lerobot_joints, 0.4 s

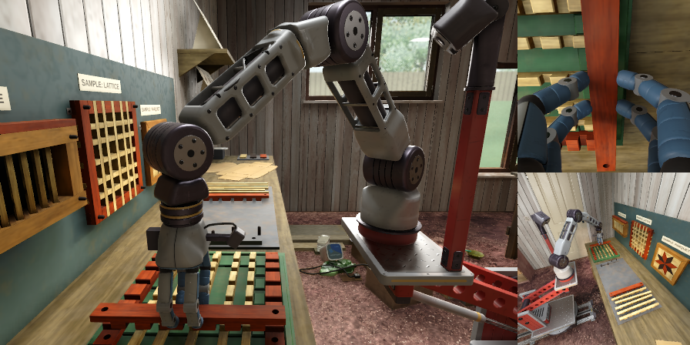R joints -40 40 86 0 54 -49, 771 408 933, 0 0 -100, 2 100 0, 26, tips 18 -21 146, 18 21 146, -18 21 146, -18 -21 146. Torso joints 395. Camera 657 808 1245, 1 -97 -23, -100 -1 0
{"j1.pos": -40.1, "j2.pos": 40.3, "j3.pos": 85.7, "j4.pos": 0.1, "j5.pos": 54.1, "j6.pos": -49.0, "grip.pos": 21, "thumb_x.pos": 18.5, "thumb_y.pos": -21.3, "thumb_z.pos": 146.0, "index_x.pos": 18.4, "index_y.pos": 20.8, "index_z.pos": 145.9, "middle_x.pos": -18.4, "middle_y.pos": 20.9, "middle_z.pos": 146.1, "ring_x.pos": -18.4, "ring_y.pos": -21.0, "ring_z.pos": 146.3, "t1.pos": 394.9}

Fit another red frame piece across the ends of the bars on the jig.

{"j1.pos": -40.1, "j2.pos": 40.9, "j3.pos": 86.0, "j4.pos": 0.3, "j5.pos": 53.0, "j6.pos": -49.0, "grip.pos": 9, "thumb_x.pos": 18.5, "thumb_y.pos": -14.4, "thumb_z.pos": 144.1, "index_x.pos": 18.4, "index_y.pos": 9.9, "index_z.pos": 142.2, "middle_x.pos": -18.4, "middle_y.pos": 9.0, "middle_z.pos": 142.3, "ring_x.pos": -18.4, "ring_y.pos": -8.3, "ring_z.pos": 142.3, "t1.pos": 395.0}
